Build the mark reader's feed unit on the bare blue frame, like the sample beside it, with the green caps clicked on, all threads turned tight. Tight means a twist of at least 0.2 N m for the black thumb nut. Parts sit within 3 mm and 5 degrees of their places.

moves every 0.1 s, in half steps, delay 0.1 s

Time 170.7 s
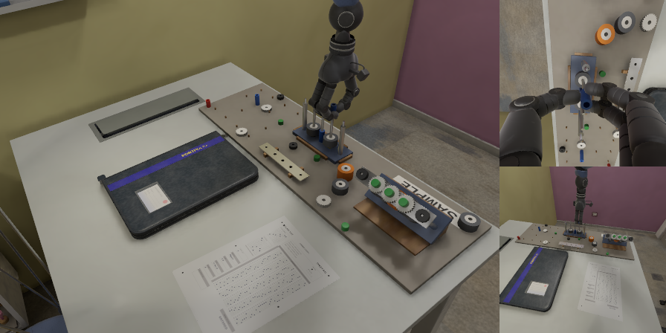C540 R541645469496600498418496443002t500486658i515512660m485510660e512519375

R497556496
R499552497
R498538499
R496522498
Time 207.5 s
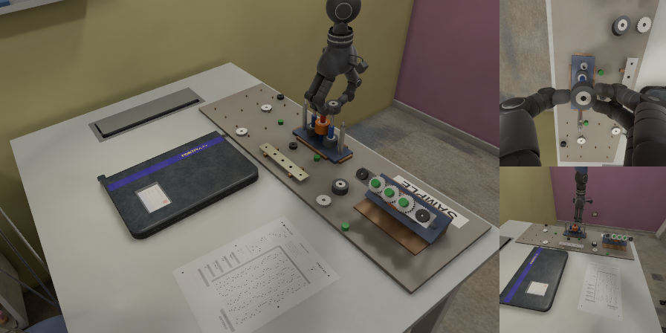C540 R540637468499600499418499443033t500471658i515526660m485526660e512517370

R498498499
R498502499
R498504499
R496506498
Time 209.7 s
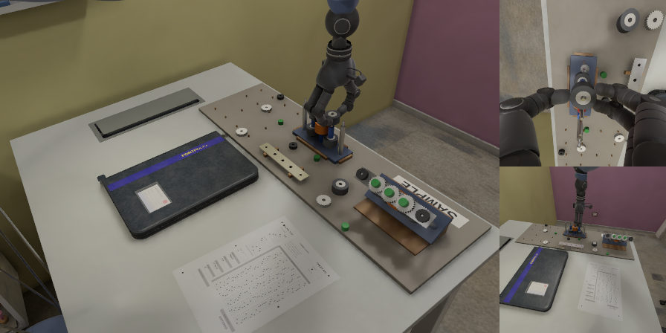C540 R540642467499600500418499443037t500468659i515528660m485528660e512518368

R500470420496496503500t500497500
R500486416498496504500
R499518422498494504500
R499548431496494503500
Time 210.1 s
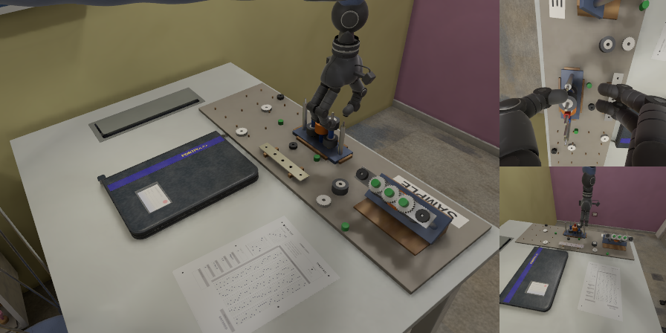C540 R541638450497600498420496440046t500465658i515533661m485533660e512518353

R499564436496496503500
R499564440499496502500
R499564436499496502500
R498562437499496502500
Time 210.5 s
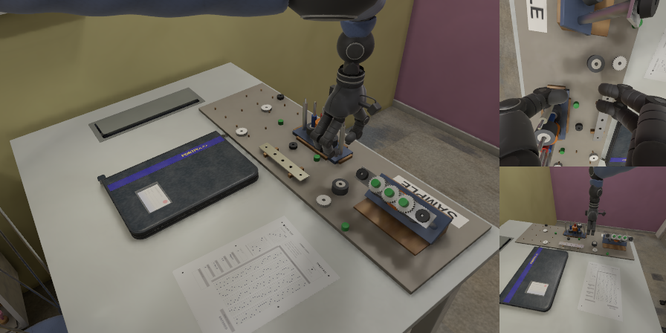C540 R541652436495600496423494437046t500465658i515534661m485534660e511520347

R497552450
R499536464500498500500
R499518479
hold
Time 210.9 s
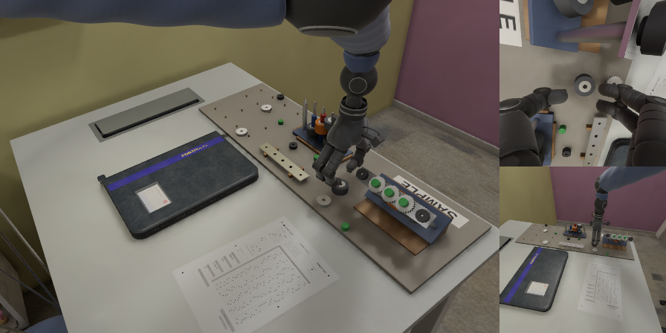C540 R541663427494600495424492435046t500465658i515534661m485534660e511521344

hold
hold
R496506498
R496518498
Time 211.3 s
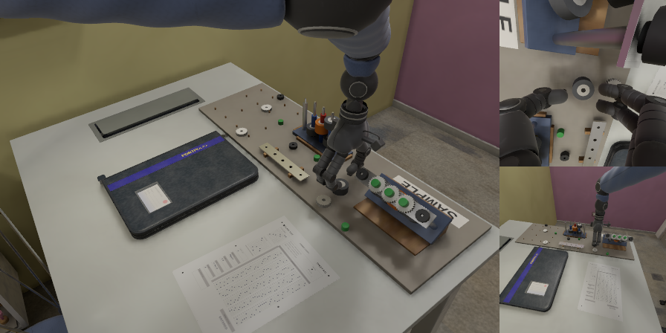C540 R541665426494600495424493435046t500465658i515534661m485534660e511522344

R496522498e506504525
R496522498500500500500
R496516498
R497512496
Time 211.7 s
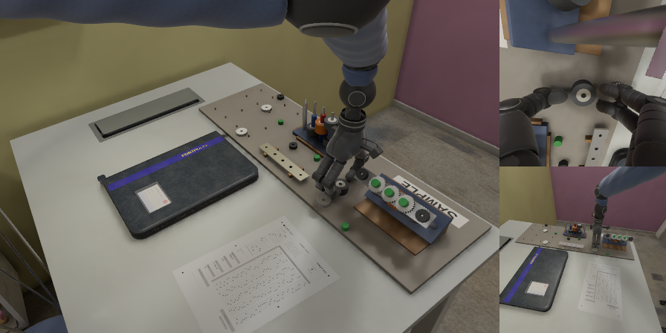C540 R541670426494600495424492435046t500465658i515534661m485534660e511522347

hold
R496498498
hold
hold
Rt500503500i500495500m500496500
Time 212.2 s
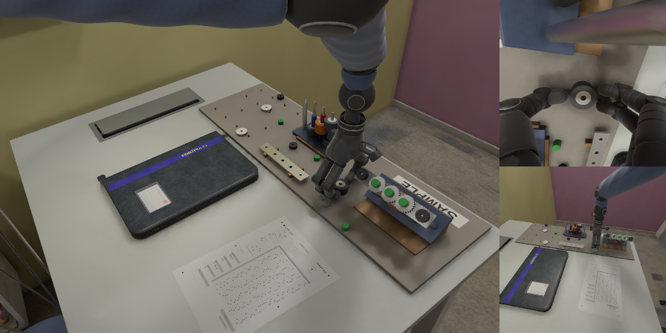C540 R541671426494600495424492435046t500465658i515534661m485534660e511522347

Rt500504500m500495500
Ri500494500m500495500
Rt500506500i500494500m500495500
Ri500495500m500495500
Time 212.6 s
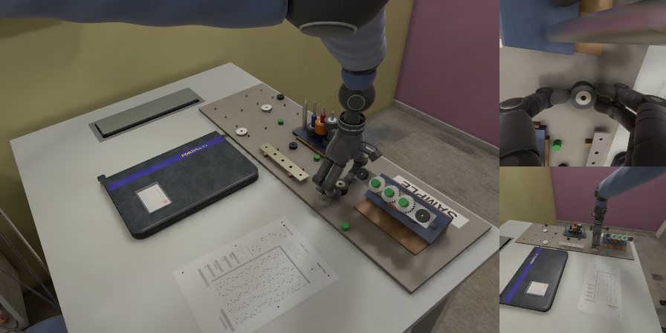C540 R541671426494600495424492435037t500469658i515528661m485528660e511522347

Rt500504500i500494500m500495500
Rt500498500i500500499m500499500
Rt500500499i500498498m500499499
Rt500503498i500497498m500498499
Rt500505498i500496498
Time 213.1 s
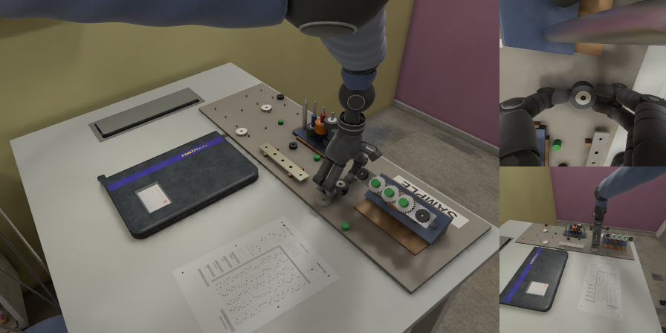C540 R541671426494600495424492435034t500469659i515526660m485526660e511522347

R498494499i500495499m500497499
R498480499t500505499
R498464504
R495448520m500497499
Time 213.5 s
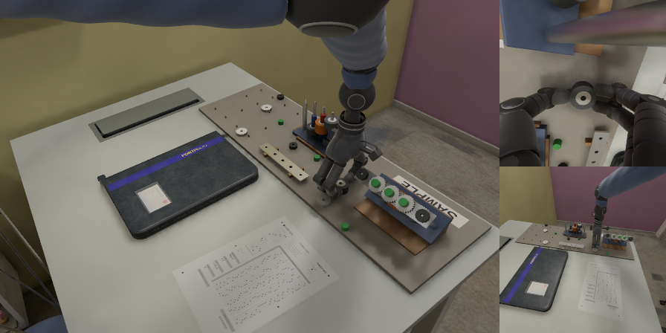C540 R541669426494600495424492435032t500471658i515526660m485525660e511522346

R490434540500502500500
R486422553
R485414561500504500500
R486410564
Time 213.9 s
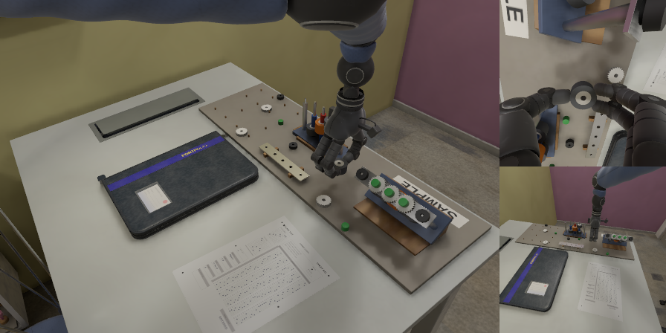C540 R539654436494600496423493436032t500471659i515526660m485525660e512520348

R486414564497504501500
R484430572497504501500
R482448586500504500500e506486578
R480468594500504500500
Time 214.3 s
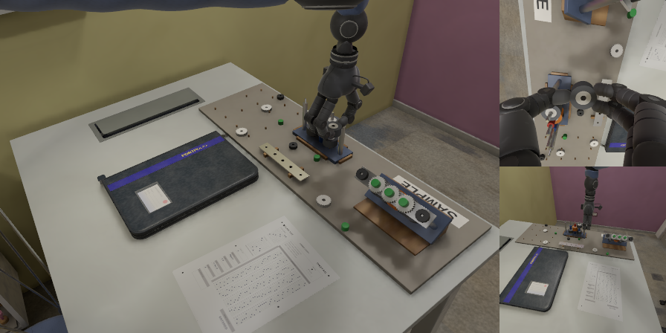C540 R536637451494600496421492439032t500471659i515526660m485525660e512517359

R479480601500504500500
R476494604500506500500
R477504595500506500500
R483508574501504498500
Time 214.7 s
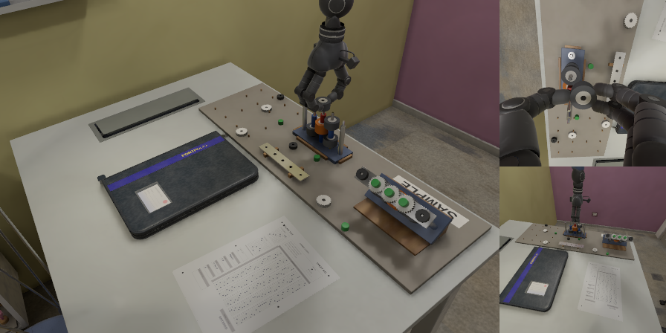C540 R532635474493600496419492442032t500471659i515526660m485525660e511517380

R490506546501502498500
R493502521
hold
hold
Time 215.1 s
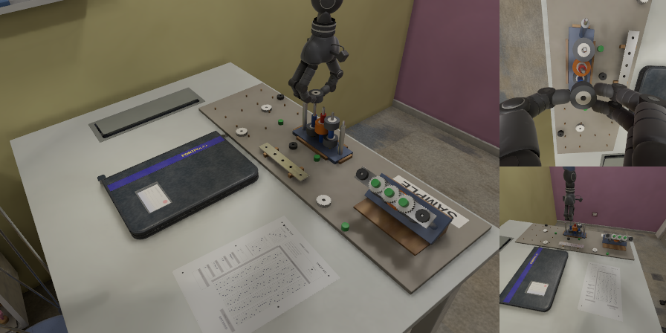C540 R530637483493600495418492443032t500471659i515526660m485525660e510518387

hold
R496500498
R496504498
R498504499
